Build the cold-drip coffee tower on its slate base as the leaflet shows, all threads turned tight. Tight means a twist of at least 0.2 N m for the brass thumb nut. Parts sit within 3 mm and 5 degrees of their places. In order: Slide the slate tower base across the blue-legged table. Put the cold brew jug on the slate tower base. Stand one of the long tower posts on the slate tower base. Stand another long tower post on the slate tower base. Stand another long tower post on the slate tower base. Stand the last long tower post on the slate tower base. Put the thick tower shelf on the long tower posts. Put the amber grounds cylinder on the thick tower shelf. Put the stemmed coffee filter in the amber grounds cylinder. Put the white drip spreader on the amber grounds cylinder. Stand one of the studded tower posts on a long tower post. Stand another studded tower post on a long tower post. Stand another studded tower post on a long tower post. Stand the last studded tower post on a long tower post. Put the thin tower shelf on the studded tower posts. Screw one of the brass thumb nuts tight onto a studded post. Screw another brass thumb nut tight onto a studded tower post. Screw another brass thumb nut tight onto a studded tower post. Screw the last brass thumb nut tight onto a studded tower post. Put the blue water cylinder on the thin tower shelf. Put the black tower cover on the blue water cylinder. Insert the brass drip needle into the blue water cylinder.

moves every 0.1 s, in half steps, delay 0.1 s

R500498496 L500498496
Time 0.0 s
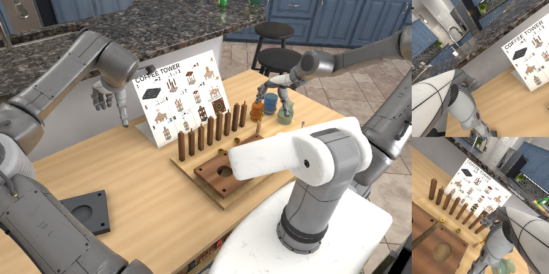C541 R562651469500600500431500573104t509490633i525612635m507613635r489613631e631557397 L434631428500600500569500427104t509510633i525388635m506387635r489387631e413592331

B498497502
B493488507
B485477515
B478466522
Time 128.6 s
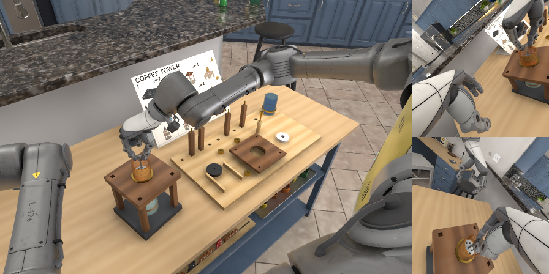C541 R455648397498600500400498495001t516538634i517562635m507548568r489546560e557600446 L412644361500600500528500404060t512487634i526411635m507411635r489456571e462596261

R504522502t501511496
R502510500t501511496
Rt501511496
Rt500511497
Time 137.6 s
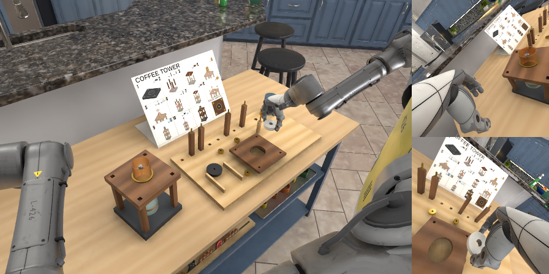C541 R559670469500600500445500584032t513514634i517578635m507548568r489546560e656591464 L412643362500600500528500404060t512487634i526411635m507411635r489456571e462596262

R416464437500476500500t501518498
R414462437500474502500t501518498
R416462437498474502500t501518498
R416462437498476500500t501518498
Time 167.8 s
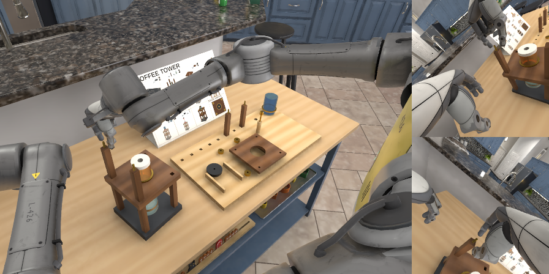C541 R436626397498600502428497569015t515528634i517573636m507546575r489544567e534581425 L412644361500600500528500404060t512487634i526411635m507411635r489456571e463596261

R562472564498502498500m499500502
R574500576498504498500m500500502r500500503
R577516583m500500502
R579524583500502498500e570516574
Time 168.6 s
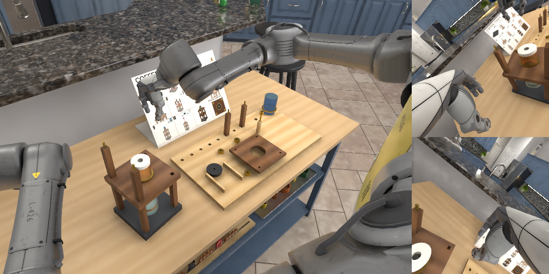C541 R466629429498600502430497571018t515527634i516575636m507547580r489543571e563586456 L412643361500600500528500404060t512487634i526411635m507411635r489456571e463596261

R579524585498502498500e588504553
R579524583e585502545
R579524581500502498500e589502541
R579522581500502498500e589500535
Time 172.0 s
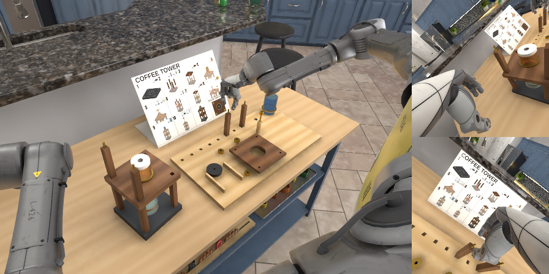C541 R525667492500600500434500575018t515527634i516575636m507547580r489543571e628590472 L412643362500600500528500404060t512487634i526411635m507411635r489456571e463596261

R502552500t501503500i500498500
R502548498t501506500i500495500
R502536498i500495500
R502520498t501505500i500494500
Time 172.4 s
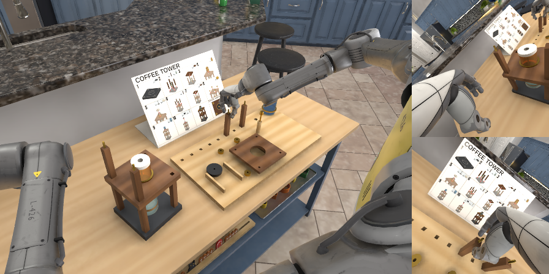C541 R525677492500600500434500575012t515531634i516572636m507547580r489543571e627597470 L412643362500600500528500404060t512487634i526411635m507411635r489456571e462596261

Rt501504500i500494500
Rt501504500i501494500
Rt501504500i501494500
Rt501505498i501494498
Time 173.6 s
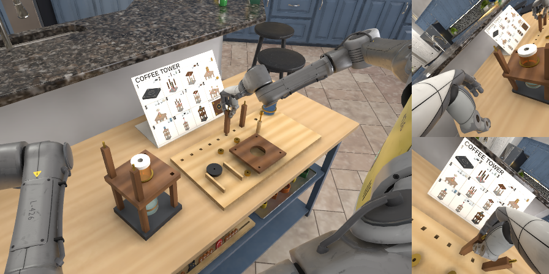C541 R525672492500600500434500576004t516536634i517564635m507548574r489544565e627591472 L412643362500600500528500404060t512487634i526411635m507411635r489456571e463596261

R485418468t502521493m500500497r500501497
R479426453500498498500t502520493m500500497
R468436433500496498500t502521493m500500497r500501498
R459446419498494500500t502521493m500501497
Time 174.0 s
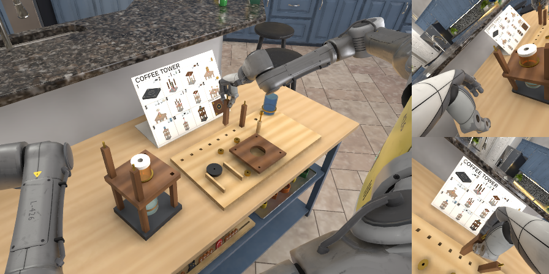C541 R521657485500600501434499575004t516536634i517564635m507548570r489545562e625586473 L412643362500600500528500404060t512487634i526411635m507411635r489456571e463596261

R455452411t502521493r500502499e444500502
R455454409500496498500t502521492e436504500
R455456407500496498500t502521492e430506498
R453456406500494500500t502521492e426508494
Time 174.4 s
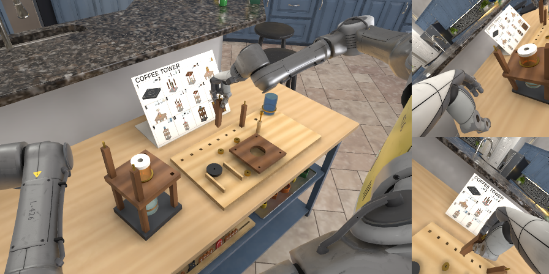C541 R512647466500600500431500573004t516536634i517564635m507549568r489547560e613586473 L412643362500600500528500404060t512487634i526411635m507411635r489456571e463596261

R455458407t502520493e422506492
R455458407500496500500t502520493
R455458407500496498500t502520493
R455456409500496498500t502520493
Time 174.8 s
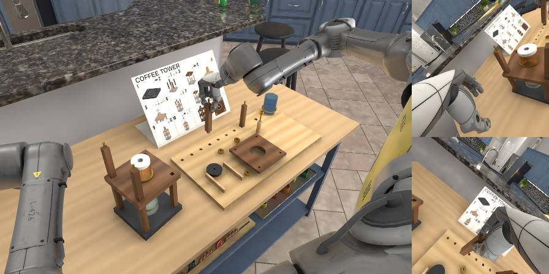C541 R502638447500600500429499571004t516536634i517564635m507549568r489547560e597588471 L412643362500600500528500404060t512487634i526411635m507411635r489456571e463596261

R457456409498496500500t502520493e411494475
R457458409498494500500t502520493
R457456409t502521493
R457456409500496500500t502521493
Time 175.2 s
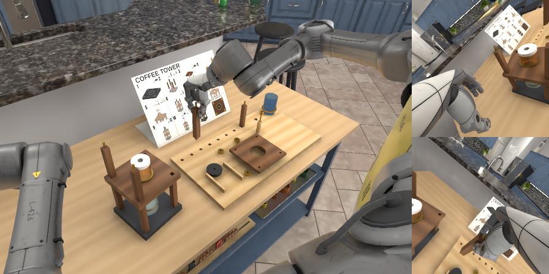C541 R492630427500600500427500568004t516536634i517564635m507549568r489547560e578587465 L412643362500600500528500404060t512487634i526411635m507411635r489456571e463596261

R455458411500496500500t502521493
R455462411500494500500t502521492e412486449
R459484413t502521492e422494447
R463510419500496500500t502521492e434506448
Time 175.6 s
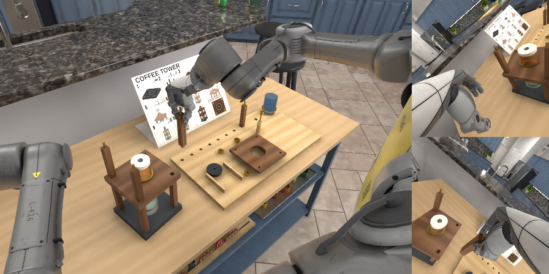C541 R481622408500600500425500566004t516536634i517564635m507549568r489547560e560585454 L412644361500600500528500404060t512487634i526411635m507411635r489456571e463596261

R476540445t502520493e461524461
R489558474500498502500t502520493e489534478
R500556492t502520493e504534490
R504540500t502520493e506524496
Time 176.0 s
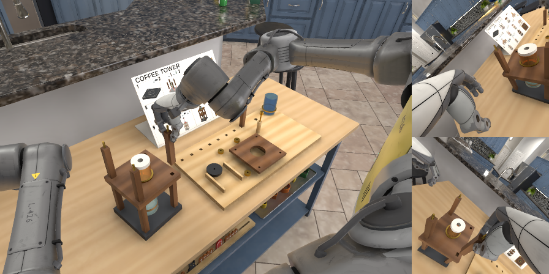C541 R476632398500600500424500565004t516536634i517564635m507549568r489547560e555590448 L412644361500600500528500404060t512487634i526411635m507411635r489456571e463596261

R506520502t502520493
Rt502520493
R502498500t502521493
Rt502520493
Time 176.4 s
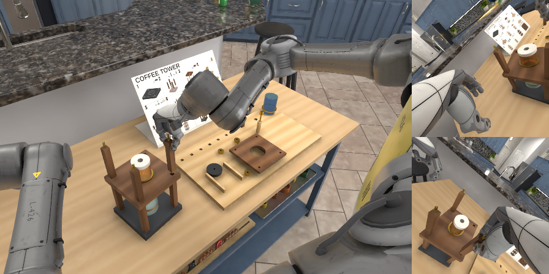C541 R477635398500600500424500565004t516536634i517564635m507549568r489547560e556592448 L412643361500600500528500404060t512487634i526411635m507411635r489456571e463596261

Rt502521492
Rt502521492
R506498502t502521492
R506498504t502520493
Rt502520493
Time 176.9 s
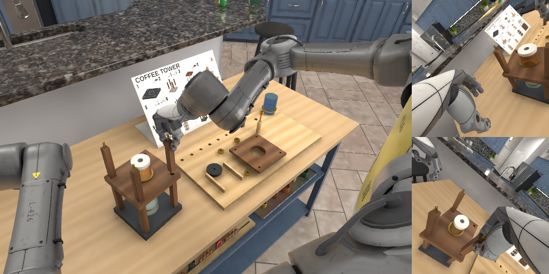C541 R477635399500600500424500565004t516536634i517564635m507549568r489547560e556592449 L412644361500600500528500404060t512487634i526411635m507411635r489456571e463596261

Rt502520493
Rt502520493
Rt502521493
Rt502521493
Rt502521493
Rt502521492
Rt502521492
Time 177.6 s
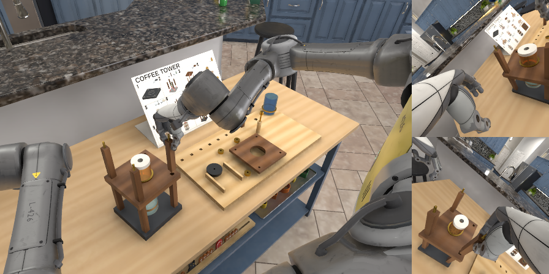C541 R477635399500600500424500565004t516536634i517564635m507549568r489547560e556592449 L412644361500600500528500404060t512487634i526411635m507411635r489456571e463596261

Rt502521492
Rt502520493
Rt502520493
R504500500t502520493
R506504498500502502500t502520493
R506508498502504504500t502520493
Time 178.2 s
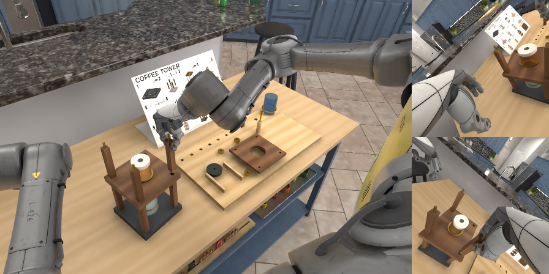C541 R477635399500600500424500565004t516536634i517564635m507549568r489547560e556593449 L412644361500600500528500404060t512487634i526411635m507411635r489456571e463596261

R506508498502502504500t502520493
R506510498t502520493
R504510500t502520493
R504510500t502520493
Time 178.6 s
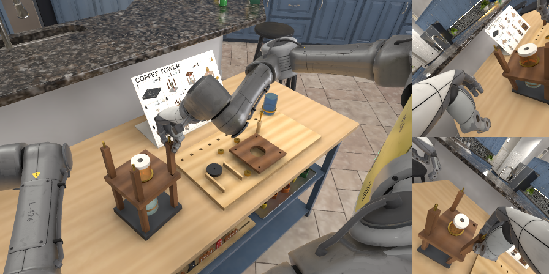C541 R477638398498600501425498566004t516536634i517564635m507549568r489547560e557595448 L412644361500600500528500404060t512487634i526411635m507411635r489456571e463596261

R504510500t502521493
R502510500t502521493
R502508500t502521492
Rt502521492
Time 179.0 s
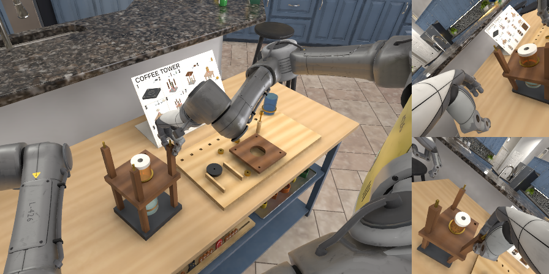C541 R477640398498600501425498566004t516536634i517564635m507549568r489547560e557596448 L412643361500600500528500404060t512487634i526411635m507411635r489456571e463596261

R504504500t502520493
Rt502520493
Rt502520493
Rt501514496i502486495
R504498500t500504499i500496499
R504496500t500499500i500501500
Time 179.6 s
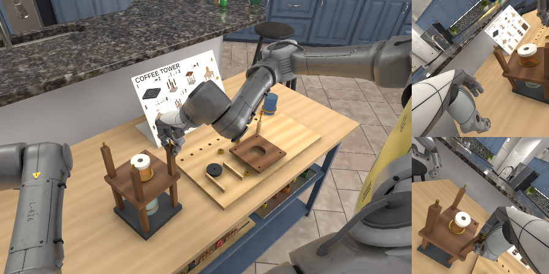C541 R477640398498600501425498566005t516536634i517565635m507549568r489547560e557596448 L412644361500600500528500404060t512487634i526411635m507411635r489456571e463596261

R502496500
hold
R504496500t500499500i500501500
R504490500t500497500i500503500
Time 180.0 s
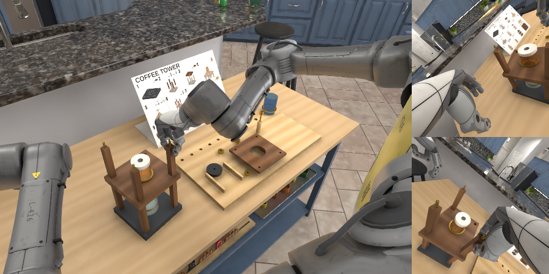C541 R477639398498600501425498566007t516534634i517567636m507549568r489547560e557596448 L412644361500600500528500404060t512487634i526411635m507411635r489456571e463596261

R504470500t499493500i499507500m500500502r500498504
R504446502t499494500m500498507r500499505e492468506
R508426508m500499505r500499506e494456512
R515420521500502500500t500499500i500501500m500499508r500499506e501456518
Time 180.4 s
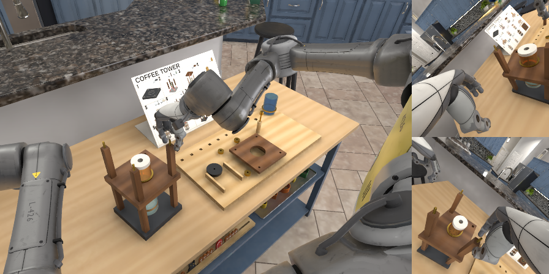C541 R478630399498600501425498566017t515528634i516574636m507547573r489546565e556590449 L412643361500600500528500404060t512487634i526411635m507411635r489456571e463596261

R529436543t500499500i500501500e525462535
R542460565500502500500m499500506r500498504
R551488584500502500500m499500502r500499502
R557512592498504498500m500500502
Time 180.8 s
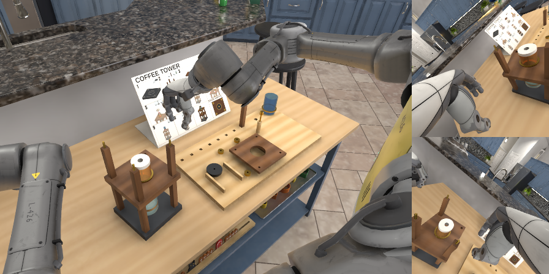C541 R485621411497600501426497567018t515527634i516575636m507547579r489543571e566585459 L412644361500600500528500404060t512487634i526411635m507411635r489456571e463596261

R559524594500504498500
R559526594500504498500e599500547
R559526594e599492541
R559524594500504500500e601492535
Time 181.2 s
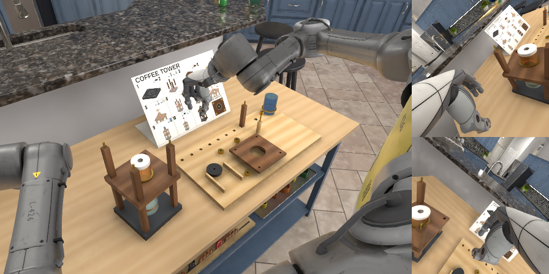C541 R497626431499600500427499569018t515527634i516575636m507547580r489543571e587585469 L412643361500600500528500404060t512487634i526411635m507411635r489456571e463596261

R559524594500504500500e601492529
R561524594500504500500e597492521
R559526594500504500500e596486517
R559524594500504500500
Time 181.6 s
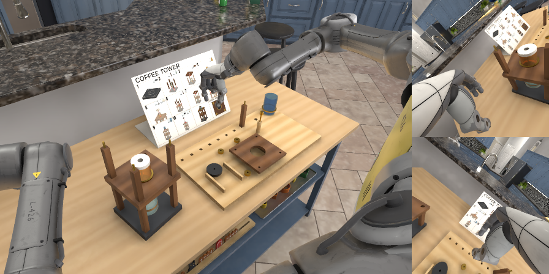C541 R509632451499600500429499571018t515527634i516575636m507547580r489543571e608582474 L412643362500600500528500404060t512487634i526411635m507411635r489456571e463596261

R559524594
R559524594500504500500
R557524592500504500500
R557524592500504500500e564472498
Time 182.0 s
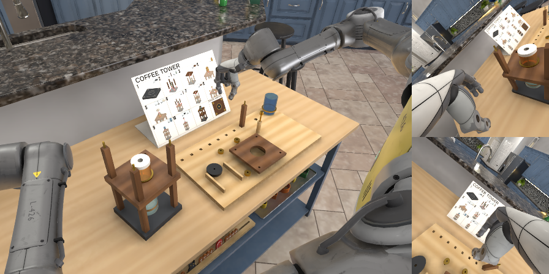C541 R521637471499600500431499572018t515527634i516575636m507547580r489543571e627578474 L412643362500600500528500404060t512487634i526411635m507411635r489456571e463596261

R557524592500504500500
R557524592500504500500
R557524592500504500500
R557528590
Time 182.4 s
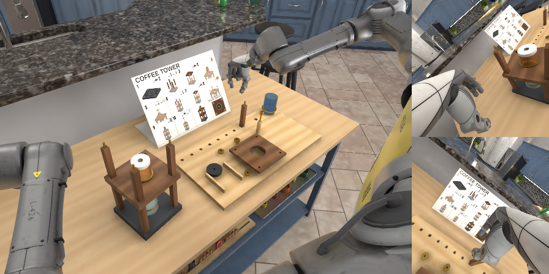C541 R533643491500600499433500574018t515527634i516575636m507547580r489543571e639573473 L412643362500600500528500404060t512487634i526411635m507411635r489456571e462596261

R553542584502504500500
R546558571
R531568547
R517570525e490538498
